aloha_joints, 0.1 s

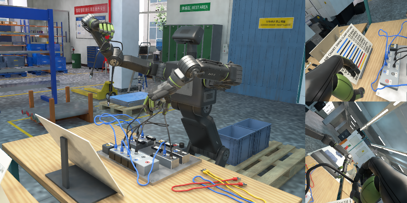R joints 106 31 -51 52 132 -88 -53, 523 -127 587, 17 58 -79, -11 81 57, 0, tips 17 34 107, 19 49 108, 6 45 63, -10 43 56, -22 42 51. L joints 108 43 -101 47 132 -78 -37, 603 304 326, -16 -17 -97, -71 70 0, 35, tips 15 -22 124, 23 -72 125, 7 -72 125, -10 -40 66, -22 -39 60. Torso joints 454. Base. Camera 1352 1045 612, -68 -70 -23, -72 69 3
[1.879, 0.747, -1.765, 0.823, 2.301, -1.360, -0.644, 0.37, 0.015, -0.022, 0.124, 0.023, -0.072, 0.125, 0.007, -0.072, 0.125, -0.010, -0.040, 0.066, -0.022, -0.039, 0.060, 1.857, 0.545, -0.894, 0.911, 2.311, -1.530, -0.931, 0.00, 0.017, 0.034, 0.107, 0.019, 0.049, 0.108, 0.006, 0.045, 0.063, -0.010, 0.043, 0.056, -0.022, 0.042, 0.051, 0.454, 0.000, 0.000, 0.000]

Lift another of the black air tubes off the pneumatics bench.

[1.886, 0.746, -1.767, 0.841, 2.297, -1.352, -0.630, 0.37, 0.015, -0.021, 0.125, 0.023, -0.072, 0.125, 0.007, -0.072, 0.125, -0.010, -0.040, 0.066, -0.021, -0.039, 0.059, 1.854, 0.557, -0.889, 0.910, 2.315, -1.539, -0.935, 0.00, 0.018, 0.041, 0.103, 0.021, 0.042, 0.103, 0.006, 0.045, 0.063, -0.010, 0.043, 0.056, -0.021, 0.041, 0.051, 0.454, 0.004, 0.042, -0.002]
